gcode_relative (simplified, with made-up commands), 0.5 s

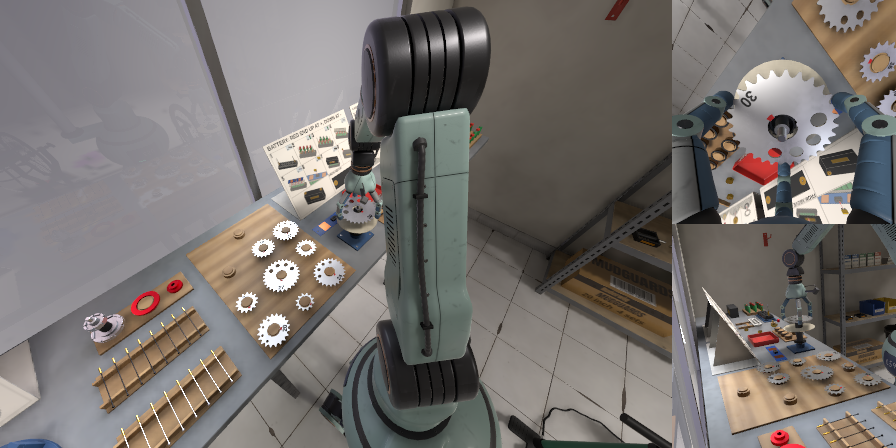R 315 -320 139, 0 0 -100, 98 21 0, 119, tips 0 -69 147, 58 34 147, -57 33 147. Base. Camera 22 149 673, 42 -52 -74, -77 -63 0

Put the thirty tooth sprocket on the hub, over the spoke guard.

G91 G1 X0.0 Y-0.1 Z-11.4 A0.0 B0.0 C0.0 S103.9
